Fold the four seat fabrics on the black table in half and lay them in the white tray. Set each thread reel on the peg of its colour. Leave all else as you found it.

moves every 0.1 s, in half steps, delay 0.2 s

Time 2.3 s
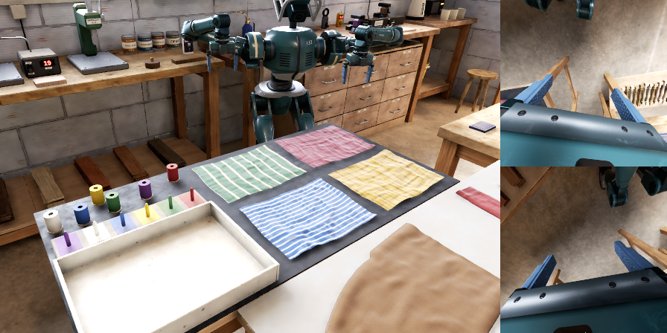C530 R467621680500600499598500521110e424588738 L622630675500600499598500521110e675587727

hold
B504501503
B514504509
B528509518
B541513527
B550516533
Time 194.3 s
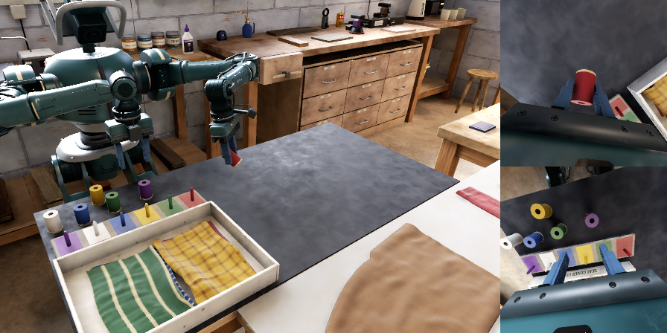C530 R421629473500600500581500559058e352585447 L485638499515599495471499404035e495588574

L466494468503476526500
L466494468502476524500
L466496468502478524500
L467498470499478524500
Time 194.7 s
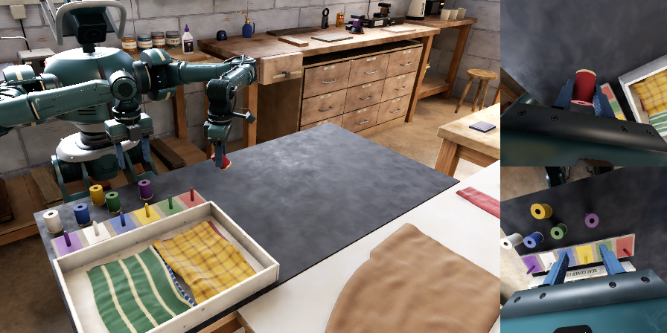C530 R421628473500600500581500559058e352585447 L477637492496600500489499401035e494589565

L469500472499476524500
L469500472498476525500e497510487
L471500472496476524500e498508491
L474502475496476524500
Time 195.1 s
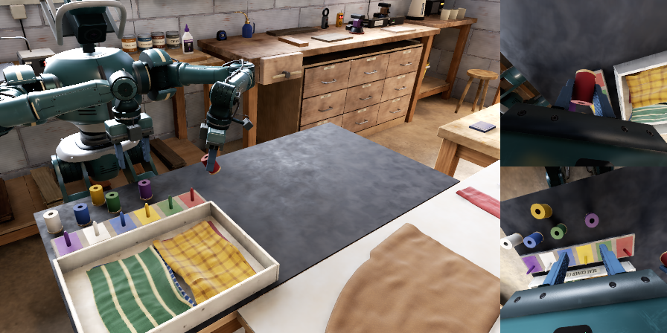C530 R421628473500600500581500559058e352585447 L470636485478598498507499400035e492592560

L475502476495478525500
L476502478492478525500
L479504481492476522500
L483504483492476522500
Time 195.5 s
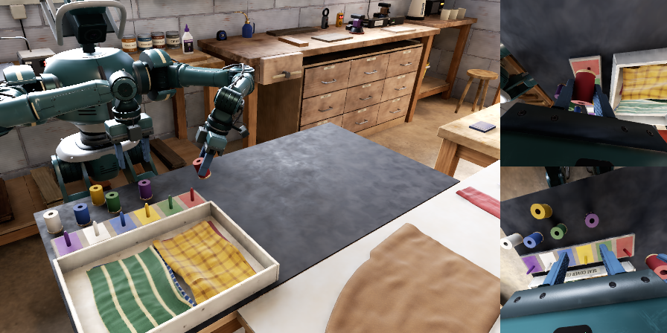C530 R421629473500600500581500559058e352585447 L463636480461592490524500403035e492595559

L484506484491476523500
L487508487489478522500
L491506489491482518500
L494508492495488512500
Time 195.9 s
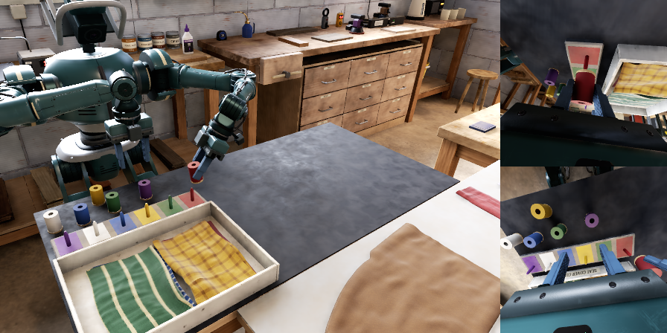C530 R421628473500600500581500559058e352585447 L459638476449583476542500409035e493600563

L495508494
L496508498
hold
L500500500
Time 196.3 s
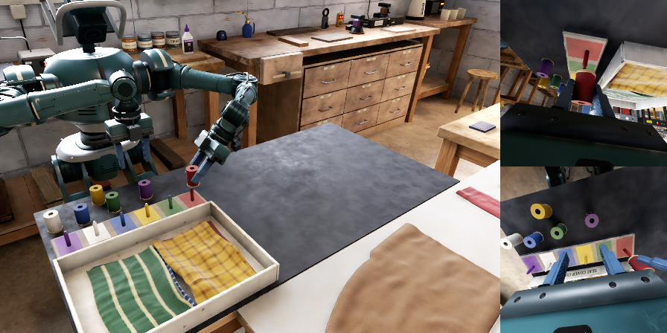C530 R421629473500600500581500559058e352585447 L458639474444576468550500413035e494604566

hold
hold
L498502501
L497506503
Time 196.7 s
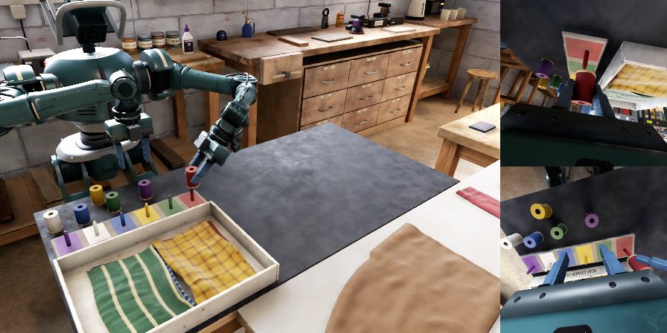C530 R421629473500600500581500559058e352585447 L458640474444576468550500413035e494604566

L497510503
L497510503
L498512501e501496504
L500512500
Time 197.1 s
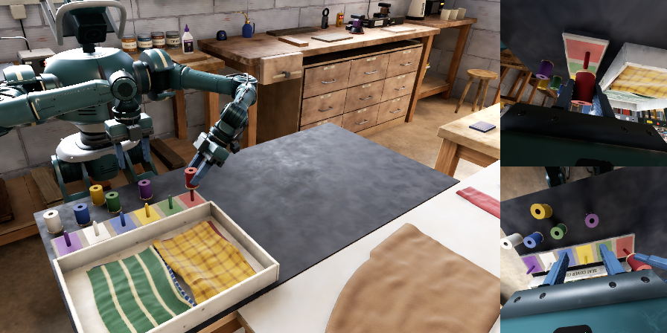C530 R421629473500600500581500559058e352585447 L457641474444576468550500413035e494604566

L500510500
L500510500
L500512500
L500512500
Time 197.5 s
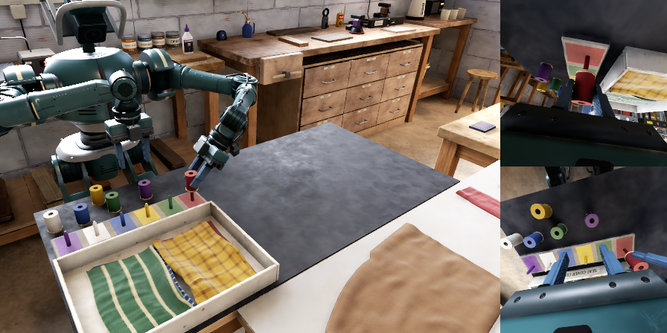C530 R421629473500600500581500559058e352585447 L457644474444576468550500413035e494604566

L500512500
L502512499
L502512499
L502512499
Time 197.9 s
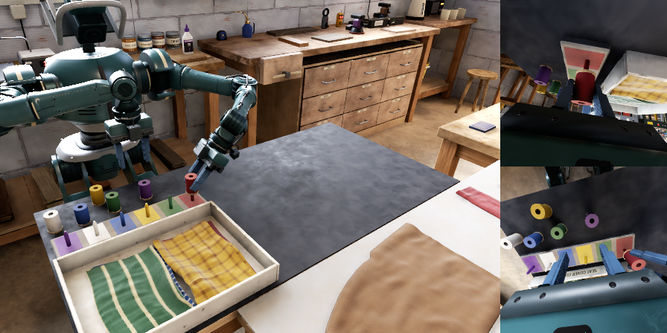C530 R421629473500600500581500559058e352585447 L457646474444576468550500413035e494605567

L502512499
L502510499
L502510499
L502512499
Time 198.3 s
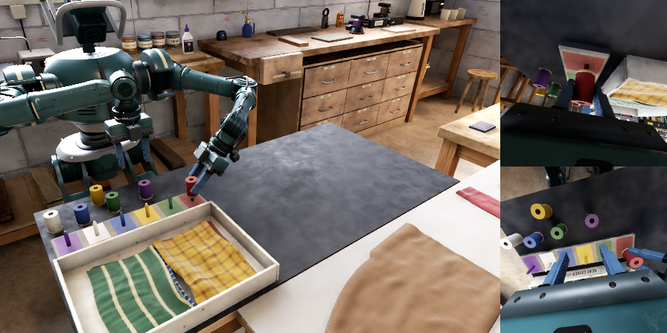C530 R421628473500600500581500559058e352585447 L457649474444576468550500413035e494607566

L502512499
L502512499
L502512499
L502512499
